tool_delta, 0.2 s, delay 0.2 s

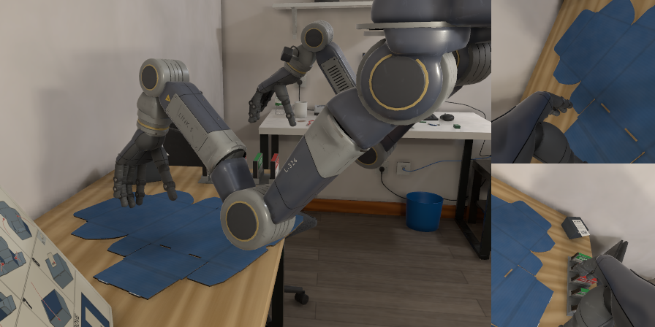R 65 214 1160, 0 100 0, -85 0 53, 96, tips 15 -12 123, 21 106 124, 4 106 125, -13 107 122, -28 104 102. L -184 305 840, 17 94 -28, 74 -31 -60, 96, tips 15 12 123, 21 -106 124, 4 -106 125, -13 -107 122, -28 -104 102. Base. Camera 1238, 0 27 96, 100 1 0

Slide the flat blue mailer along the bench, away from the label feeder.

R499500500500500500500 L501500500500500500500 B516535496
